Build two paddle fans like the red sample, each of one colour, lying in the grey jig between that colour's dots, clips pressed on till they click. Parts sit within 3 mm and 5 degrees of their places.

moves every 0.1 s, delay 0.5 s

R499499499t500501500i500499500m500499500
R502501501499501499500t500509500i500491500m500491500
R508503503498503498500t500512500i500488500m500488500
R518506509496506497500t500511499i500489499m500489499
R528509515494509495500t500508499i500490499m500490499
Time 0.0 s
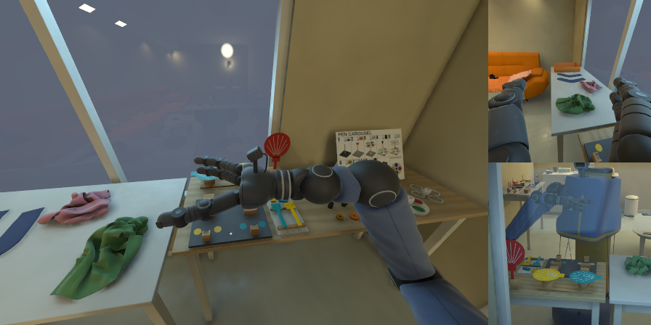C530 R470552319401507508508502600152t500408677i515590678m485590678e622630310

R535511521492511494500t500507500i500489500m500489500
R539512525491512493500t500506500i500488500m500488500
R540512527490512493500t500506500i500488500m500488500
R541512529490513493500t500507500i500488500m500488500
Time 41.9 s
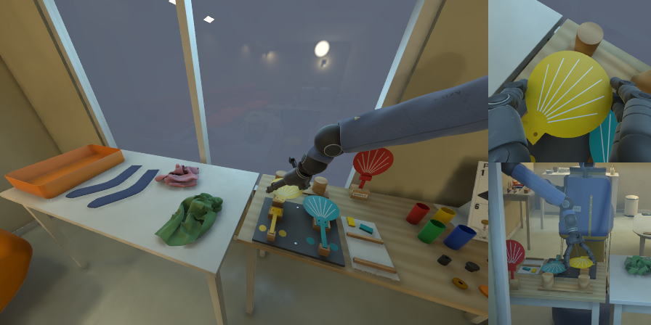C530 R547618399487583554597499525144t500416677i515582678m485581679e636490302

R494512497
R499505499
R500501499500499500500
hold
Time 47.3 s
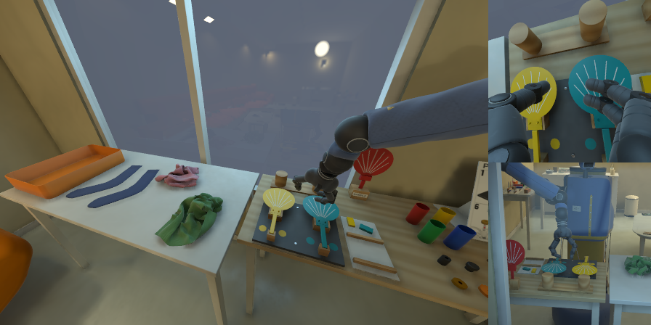C530 R569613384504588548584523451057t500455672i515535662m485535662e644485290

R518501492495517505500t500498496
R518501492495517505500
R518501493494516505500i500501500e507504495
R518501493494516505500
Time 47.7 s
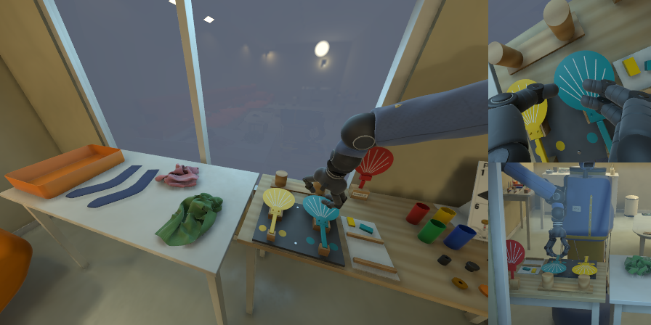C530 R578614380508591540566525430037t500470664i515529658m485529659e646485287

R516500494494516504500
R514501494494517504500
R512501496493517504500
R512501496493516505500
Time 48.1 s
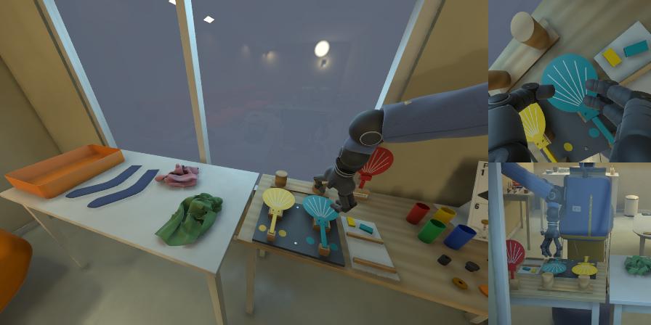C530 R586615377509595531543524413047t500465659i515533660m485534660e650487284

R511501496494517504500
R510502496494517504500e503507502
R508502497494516504500
R507502497494516504500
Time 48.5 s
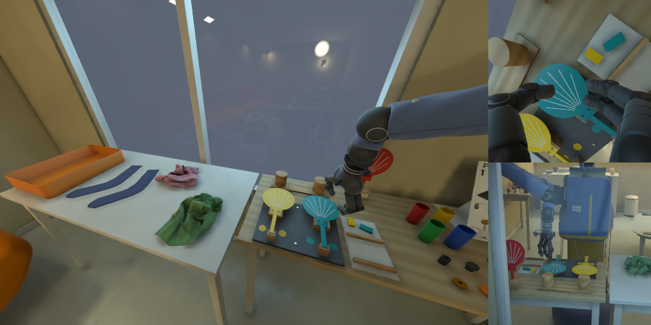C530 R594616374508598520518519403047t500465659i515534660m485534660e653489283

R506502497495515503500
R507503497496512502500
R513508494497507501500
R519515492
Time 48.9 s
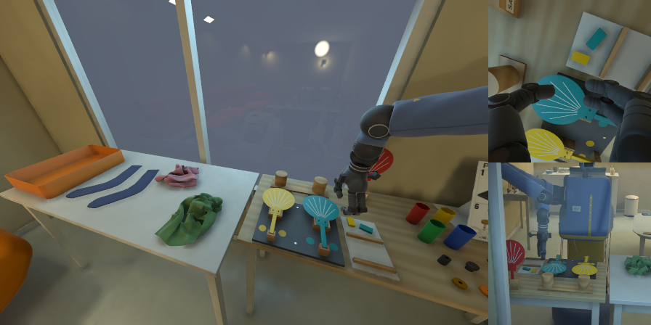C530 R599617372505600509492509401047t500465659i515534660m485534660e655492283

R518524492e512515494
R513529494e510516498
R506523497
R501513499
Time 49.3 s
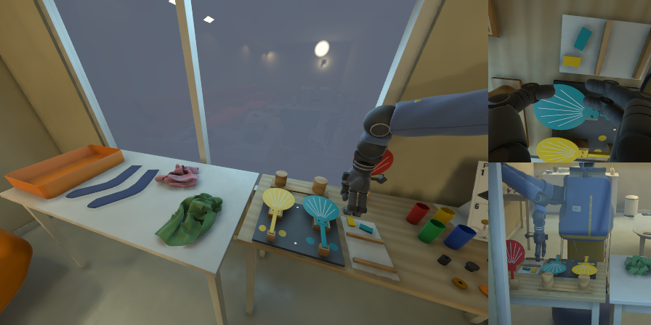C530 R603619371500600501470501405047t500465659i515534660m485534660e657495283

R499506499
R499501499501500500500
hold
hold
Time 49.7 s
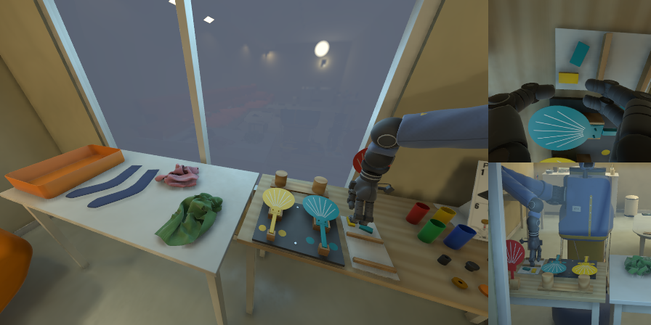C530 R610629368500600499468499405047t500465659i515534660m485534660e661501281

hold
hold
hold
R499498500
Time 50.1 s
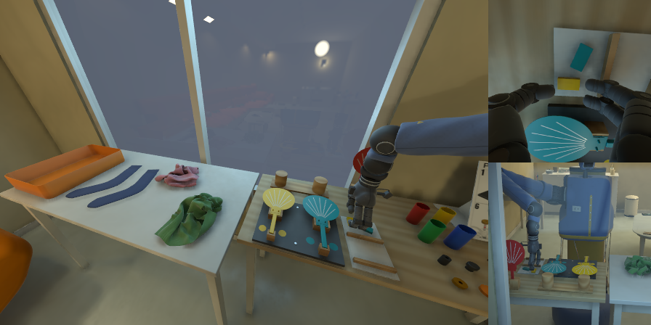C530 R611633367500600499468499405047t500465659i515534660m485534660e662503282

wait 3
R499502500
R500507500e505514503
R500510500e507520503
R500510500e507520503
R499507500e504512502
R498503499t500503500i500496500m500496500e501508503
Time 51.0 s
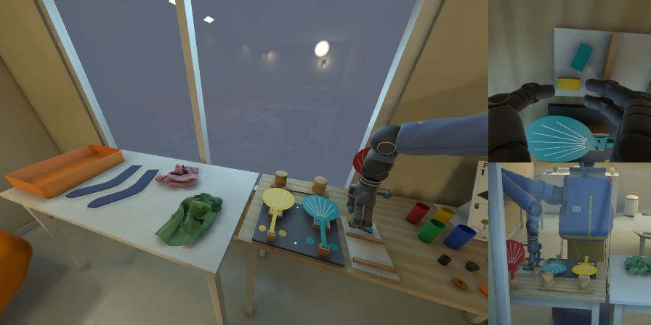C530 R611633368500600500468500405047t500465659i515534660m485534660e662503282

R498500499t500504500i500495500m500495500
Ri500495500
R499500499t500506500i500495500m500495500
Ri500495500m500495500
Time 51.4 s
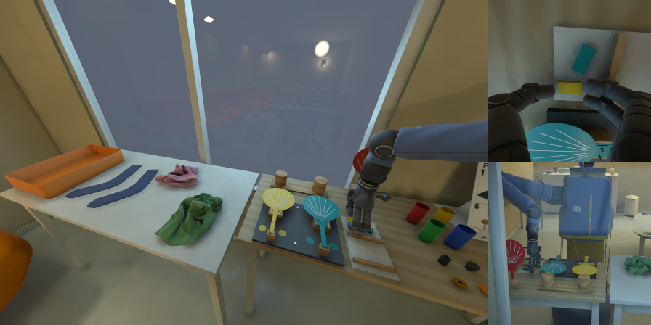C530 R611637368500600500468500405047t500465659i515534660m485534660e664510283

R499499500t500499500i500499500m500499500
Rt500501499i500498499
Rt500502498i500497498m500498499
Ri500498499
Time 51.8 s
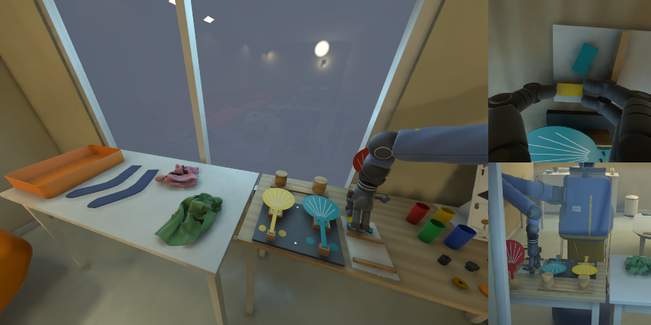C530 R611639368500600500468500405040t500468659i515530660m485530660e664511283

Rt500503499i500497499
hold
hold
R498490499
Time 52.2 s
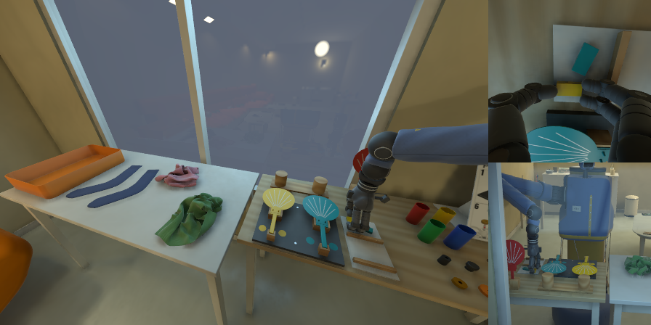C530 R611639368500600500468500405037t500469659i515528660m485528660e664511283

R496480499
R487470500
R478466501500499500500t500504499i500497499m500497499e489482504
R478474502500497500500
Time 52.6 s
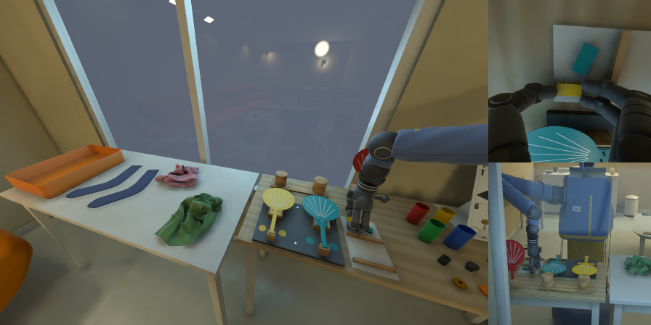C530 R611639368500600500468500405036t500469658i515528659m485528659e664511283

R482485502500494500500t500505499i500496499m500496499
R484493501499489500500
R484493501499484500500t500505498
R481493501500481500500i500495499
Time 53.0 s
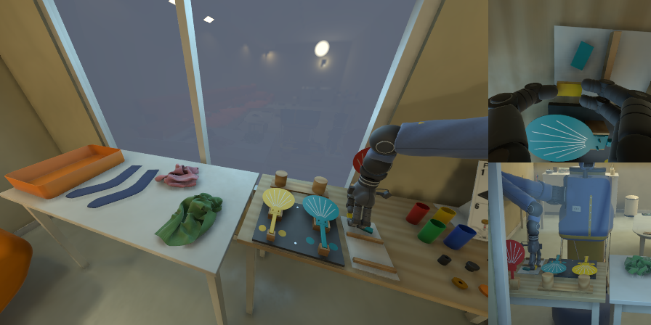C530 R609631368500600500468500405036t500469658i515528660m485528660e663507282

R477493501501481500500
R472493502500481500500e485492513
R468494503500481500500e482491516
R465494503500481500500e482492517
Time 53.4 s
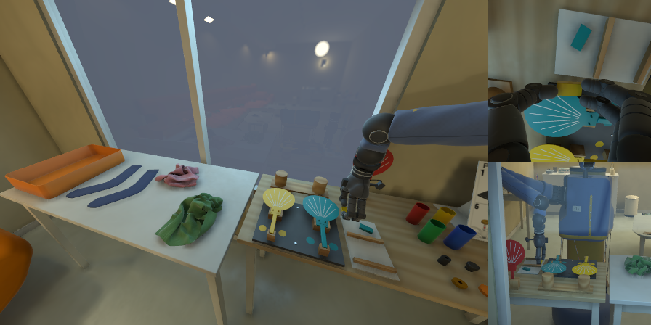C530 R601624369500600500478500402036t500470659i515528660m485528660e659502285

R465494502500481500500e483494516
R466494502500481501500e482494515
R465494502500481501500
R465493503500482500500
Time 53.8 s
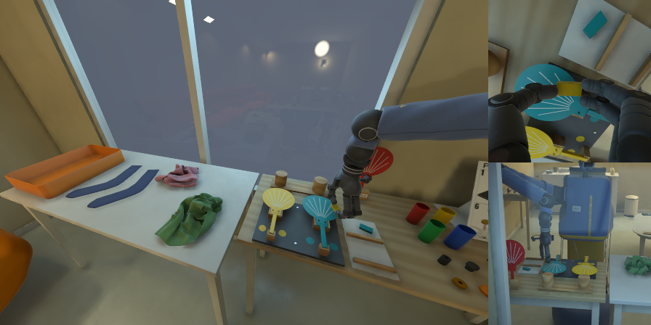C530 R591621370500600500507500400036t500470659i515528660m485528660e654498289

R465494503500482500500
R465494503500481501500
R465494502500481501500
R465494502500481500500e476492514
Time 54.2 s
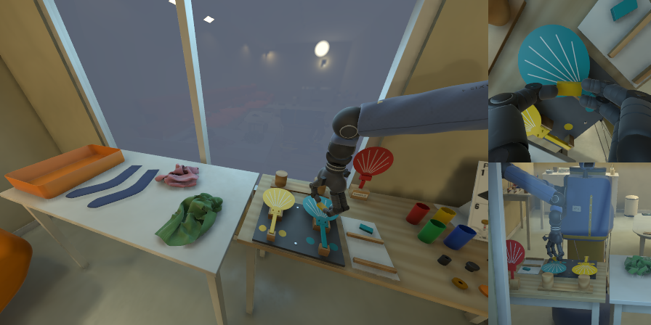C530 R577619371500600500536500407036t500470659i515528660m485528660e645494296

R465494503501481500500e475491514
R469495502501481500500
R474496501500482501500
R479498501500483501500
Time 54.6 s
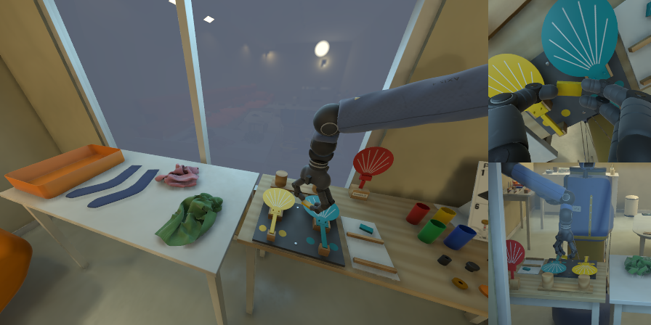C530 R562617373500600500561500420036t500470659i515528660m485528660e636491303

R483499501500483500500
R486500501500487500500
R486502501500492500500
R482511501500496500500
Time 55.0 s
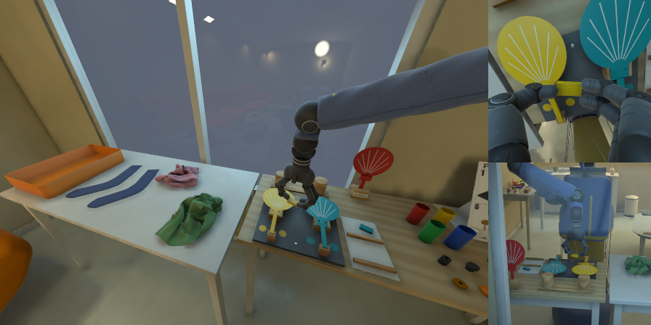C530 R547615374500600500581500442036t500470659i515528660m485528660e625487309

R479519501
R485519501e490512513
R493513500
R498506499
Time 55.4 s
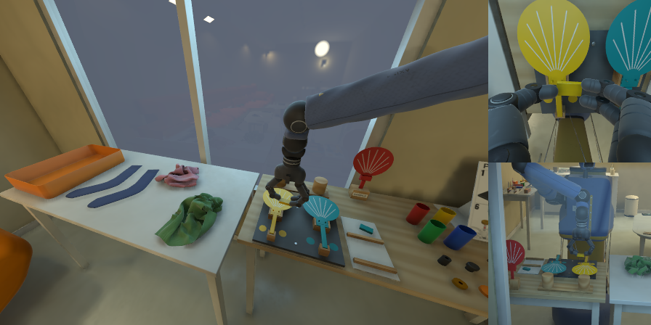C530 R540615375500600500593500463036t500470659i515528660m485528660e619485312

hold
hold
hold
hold
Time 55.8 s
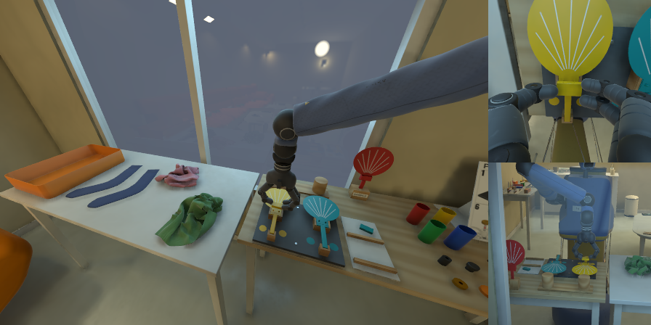C530 R533622375500600500594500466036t500470659i515528660m485528660e613489318

R499502499500499500500
R499504498
R499505499
R499504500
R499504500
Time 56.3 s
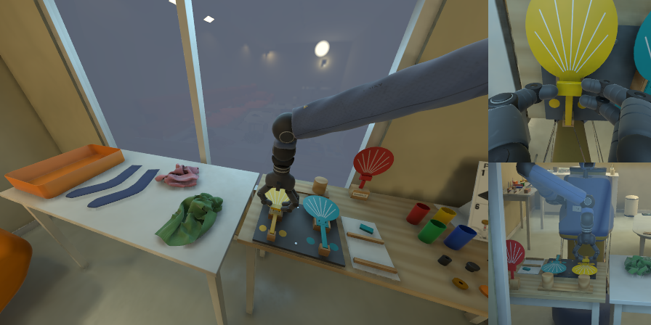C530 R533624375500600500594500466036t500470659i515528660m485528660e613490319

R499504499
R499504499
R499503499
hold
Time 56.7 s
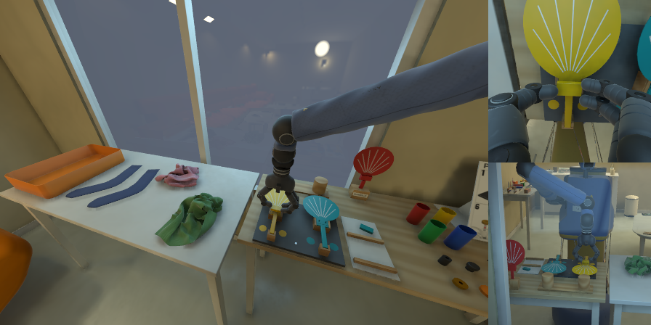C530 R533626375500600500594500467036t500470659i515528660m485528660e613491319

hold
R499504499t500509497i500493498m500494498
R499506499t500513494i500490496m500490496
R499508499t500513495
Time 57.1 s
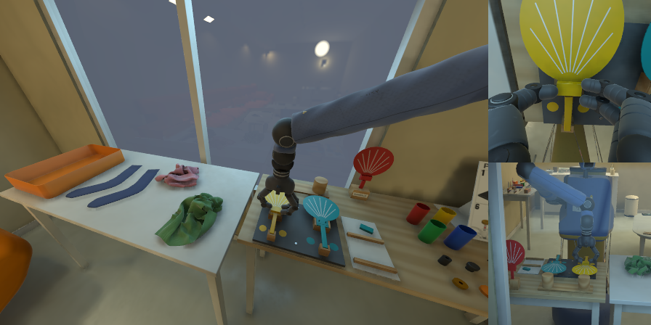C530 R533628375500600500594500467036t500469659i515528660m485528660e613492320

R499510499
Ri500489496
R499509499
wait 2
R499503499
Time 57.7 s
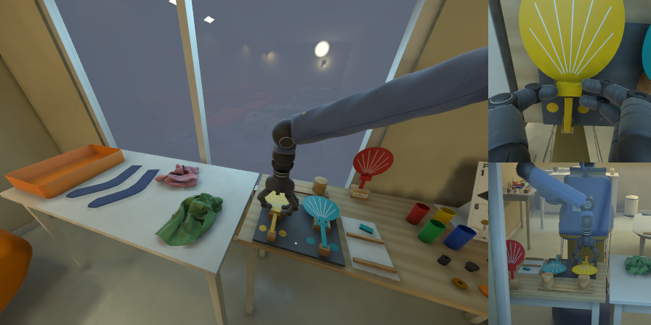C530 R533629376500600500594500467036t500470658i515528659m485528659e614493321

R499499499t500510497i500491498m500492498
R499499499t500503499i500497499m500497499
R499499499t500499500i500501500m500501500
Rt500497500i500502500m500502500
Rt500496500i500504500m500504500
Ri500505500m500504500
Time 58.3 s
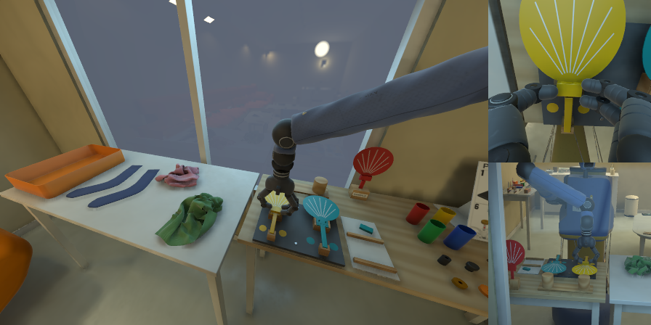C530 R533629376500600500594500467036t500470658i515528660m485528659e614493321

Rt500497500m500504500
hold
hold
Ri500501500
Rm500501500
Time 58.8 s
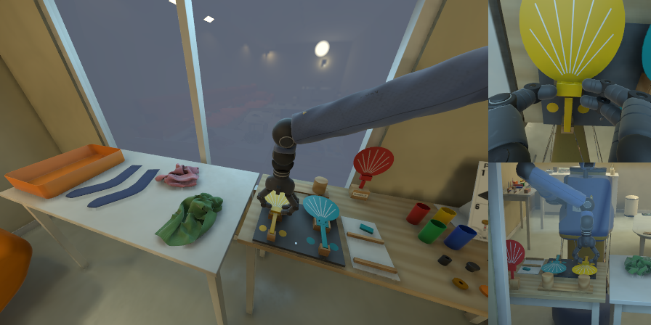C530 R533628375500600500594500467040t500467658i515530660m485530659e614493320

hold
hold
R499499499
hold
R499499499
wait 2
R499491499
R501482499
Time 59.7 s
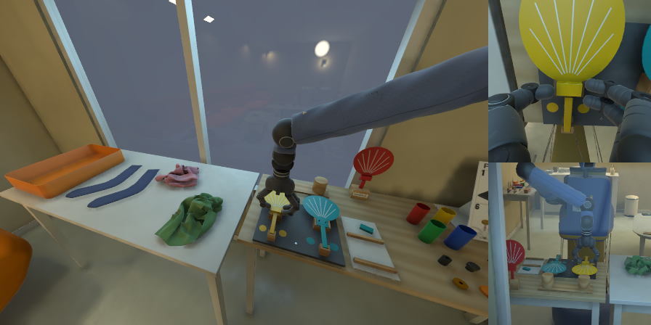C530 R533628375500600500594500467047t500464658i515534660m485534659e614493320

R510477497e508486487
R519478496501500500500
R520485495503501499500
R517493495506502499500
R519498495511504498500
R525499493515505498500
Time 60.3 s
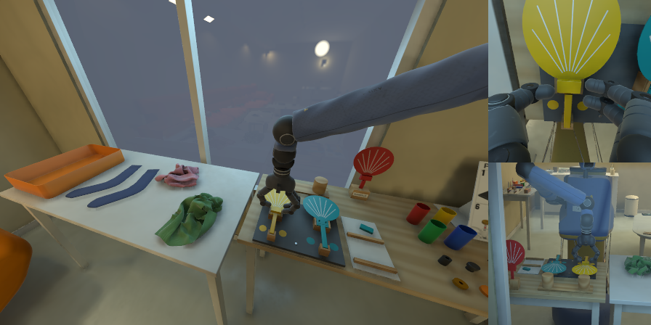C530 R533625375500600500594500467047t500464658i515534660m485534659e614491319

R533501490517504498500e534499473
R540502489517505498500e538502470
R545503489516505499500e542507466
R547503490514505500500e544511464
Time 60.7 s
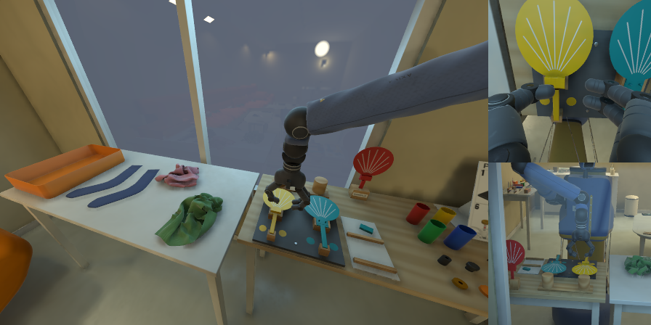C530 R541619373500600505594501466047t500464658i515534660m485534659e621486311

R548503489510505500500e544515463
R548502490505505501500e543517461
R549503490499506502500e539516460
R549502491494506503500e538525463
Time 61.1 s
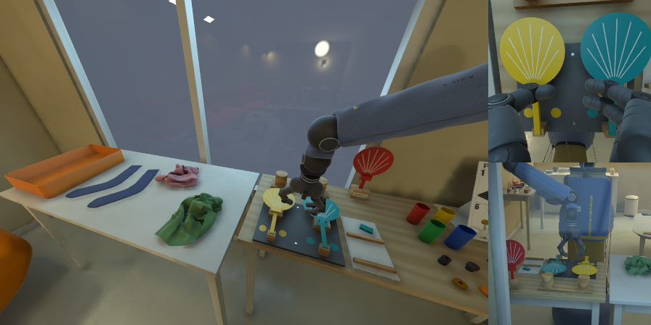C530 R556619370504596529591508460047t500464658i515534660m485534659e635485300

R547501492489505503500e536531469
R547502493486505503500e525522476
R544502494484505503500e512510486
R539500495483505503500e504503495
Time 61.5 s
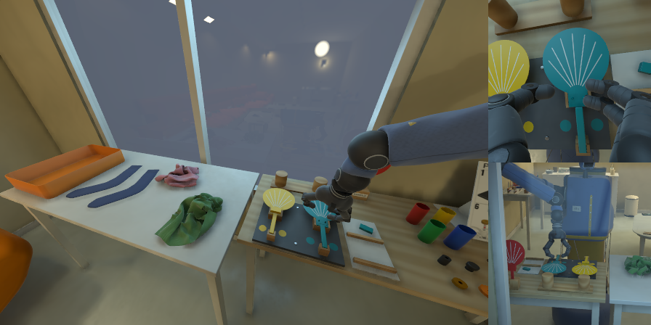C530 R578621366506590542588515455047t500464658i515534660m485534659e654491283

R531501496484505502500
R522502497486504501500
R516503498490503501500
R515505498494503500500
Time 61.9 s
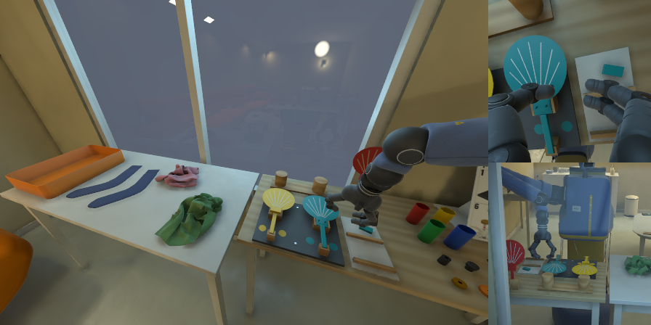C530 R599623363504596529583513446047t500464658i515534660m485534659e668500269

R516512496497502500500
R516519496
R509518498
R502512499500500499500e500505505
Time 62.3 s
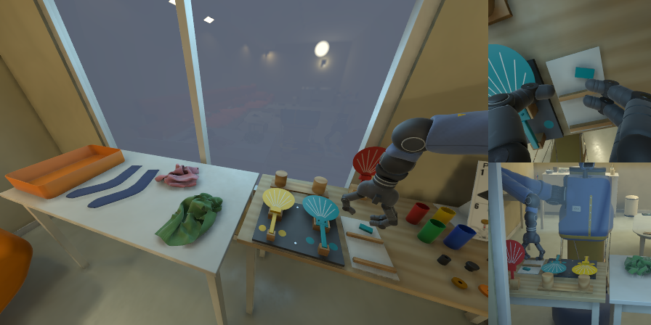C530 R614624360500600506579503438047t500464658i515534660m485534659e668501269

R499505500
hold
R499499499
R499499499
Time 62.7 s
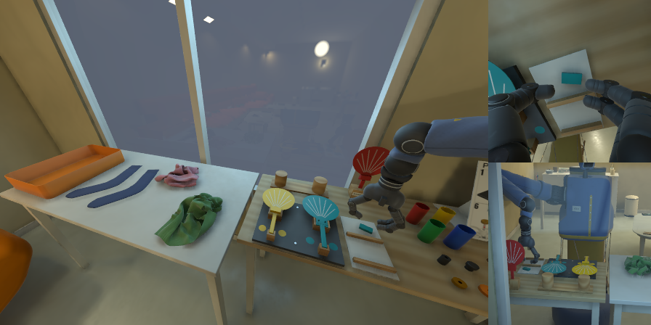C530 R621630359499600500577501436047t500464658i515534660m485534659e670505269

hold
hold
hold
hold
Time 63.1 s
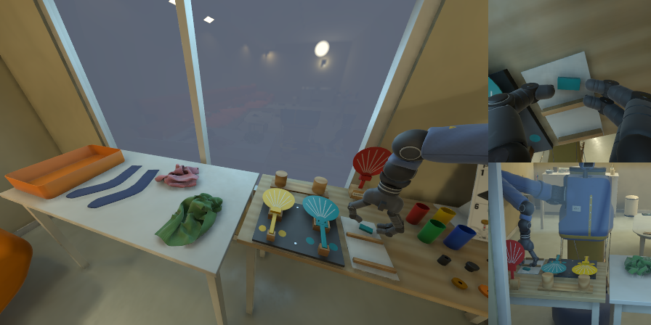C530 R622634359500600500577500436047t500464658i515534660m485534659e669506270

R498505501
R498512502e504517506
R498512501e507523504
R499508500t500503500i500496500m500496500e507520501
R499503499t500504500i500495500m500495500
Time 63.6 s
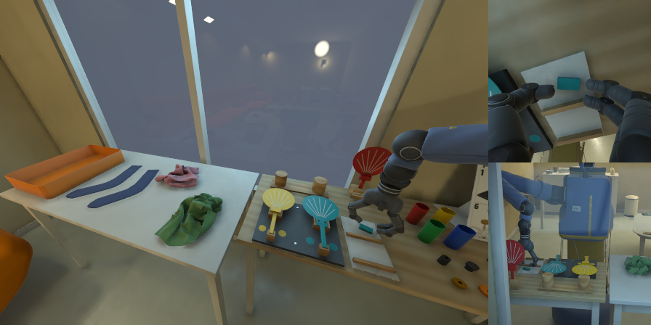C530 R622634359500600500577500436047t500464658i515534660m485534659e669506270

R498500499500499500500
Rt500506500i500495500m500496500
R499499500i500499500m500496501
Rt500499500i500501500m500500501
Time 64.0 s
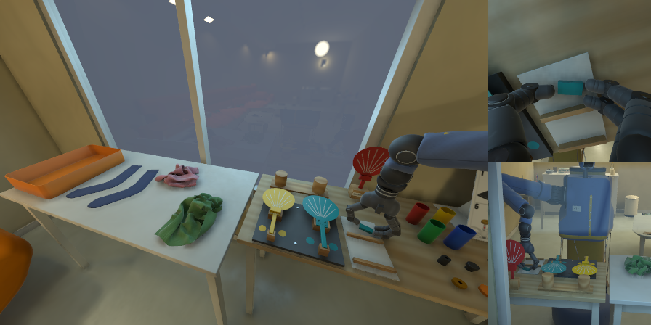C530 R622639359500600500577500436047t500464658i515534660m485534659e671511272

Rt500500499i500498499m500499500
Rt500502499i500496499m500498499
Ri500497499
Rt500504499
